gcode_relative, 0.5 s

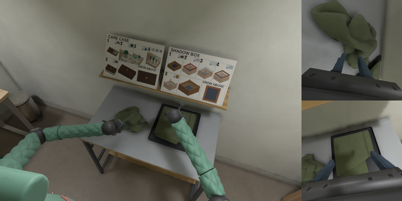R 860 -368 1024, 59 0 -81, -1 -100 0, 110. L 739 -1 895, 62 -7 -78, 70 -42 59, 38. Base. Camera 86 -432 2101, 61 20 -77, 31 -95 1

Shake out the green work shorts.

T2 G91 G1 X-4.4 Y-2.1 Z-40.1 A-11.5 B-2.6 C10.5 S34.1
